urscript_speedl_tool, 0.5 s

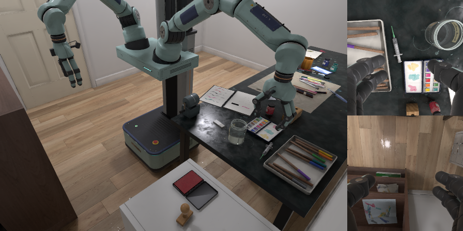R -503 486 983, 0 100 0, 65 0 -76, 107, tips 0 -66 177, 15 64 178, -15 64 178. L 379 539 708, 0 100 0, -66 0 75, 74, tips 0 52 177, 15 -45 178, -15 -45 178. Camera 1443, -1 59 81, 100 1 0

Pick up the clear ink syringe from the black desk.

speedl(in_tool([0.000, 0.000, 0.000, 0.00, 0.00, 0.00]), a=5) # right
rq_move(75) # right
set_thumb([0.000, 0.000, 0.000]) # right
set_index([0.000, 0.000, 0.000]) # right
set_middle([0.000, 0.000, 0.000]) # right
speedl(in_tool([0.024, -0.042, 0.117, 0.00, 0.00, -0.18]), a=5) # left
rq_move(197) # left
set_thumb([0.000, -0.036, 0.000]) # left
set_index([0.000, 0.035, 0.001]) # left
set_middle([0.000, 0.035, 0.001]) # left
